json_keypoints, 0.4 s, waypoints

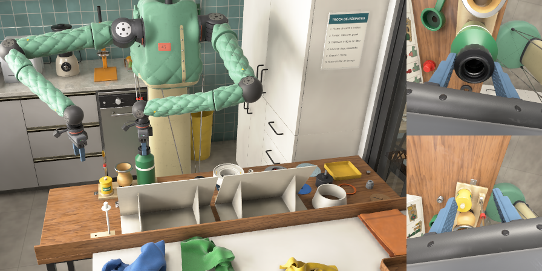R 500 -515 1031, 0 0 -100, -91 -41 0, 60. L 498 -216 1025, 0 0 -100, -100 7 0, 59. Base. Camera 2303 -352 2081, -85 20 -48, 23 97 1
{"right": {"points": [500.1, -515.2, 1150.8, 536.4, -498.4, 1030.7, 462.9, -531.2, 1030.9]}, "left": {"points": [498.1, -215.6, 1144.9, 458.5, -212.9, 1025.0, 537.4, -218.8, 1024.9]}, "base": [0.0, 0.0, 0.000]}

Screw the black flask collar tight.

{"right": {"points": [499.7, -515.5, 1150.8, 536.4, -498.1, 1030.9, 463.3, -531.7, 1030.6]}, "left": {"points": [497.2, -215.9, 1144.6, 477.1, -188.5, 1024.6, 516.8, -243.5, 1024.5]}, "base": [0.5, 0.0, 0.000]}
